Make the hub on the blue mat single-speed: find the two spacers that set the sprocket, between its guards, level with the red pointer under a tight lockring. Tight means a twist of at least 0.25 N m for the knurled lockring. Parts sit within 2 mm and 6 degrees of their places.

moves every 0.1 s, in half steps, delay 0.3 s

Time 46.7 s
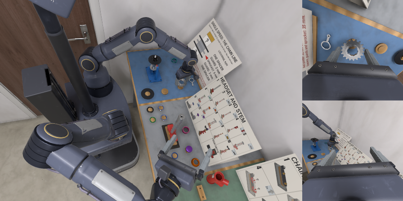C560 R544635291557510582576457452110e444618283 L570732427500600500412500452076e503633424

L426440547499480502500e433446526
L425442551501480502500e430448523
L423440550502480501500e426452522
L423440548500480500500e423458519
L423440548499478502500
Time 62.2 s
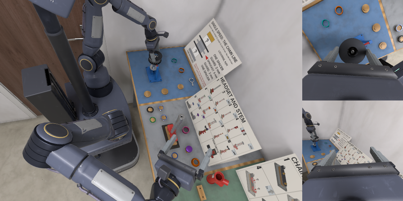C560 R544635291557510582576457452110e444618283 L527710455528595491470500404087e455604436

hold
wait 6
L498502501
L498506501
L498508499
L498508499
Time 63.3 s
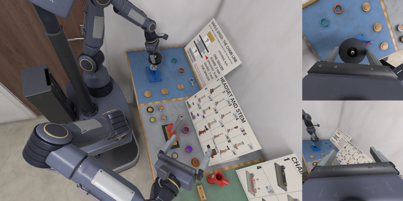C560 R544635291557510582576457452110e444618283 L527712454529595491470500404087e456604436

L498508499
L498510501
L498510501
L498506499
L498502499
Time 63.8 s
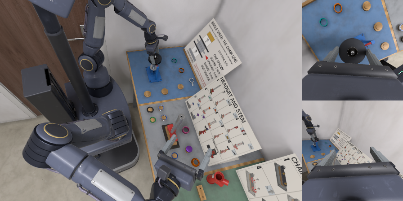C560 R544635291557510582576457452110e444618283 L527714454529595491470500404087e457604436

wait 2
L498500501500500500513
hold
L498498501
hold
L500496500
L500494500
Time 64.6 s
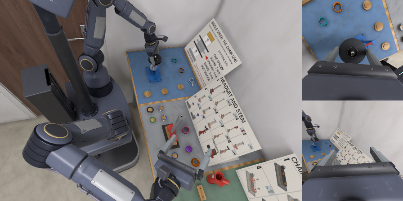C560 R544635291557510582576457452110e444618283 L526715454529595491470500404087e458605437

L499478502
L505462505500498500500
L529460522501492498500
L555472541501484498500
L571498554499478498500
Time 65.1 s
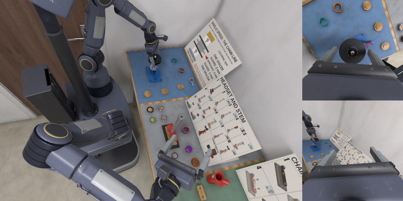C560 R544635291557510582576457452110e444618283 L527711455529595491471500404100e455604436

L576518557499476496500
L575528559499474496500
L576528557499474496500
L574530557500476494500
L574532557502476494500
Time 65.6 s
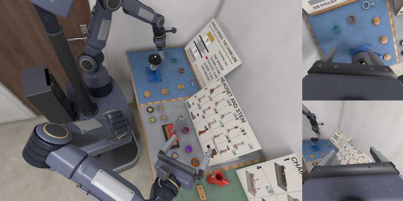C560 R544635291557510581576457452110e444618283 L544710467532595497488500401100e472610436

L567544553502474494500
L557558544502476494500
L537572531501482496500
L517576515501490496500
L505562505
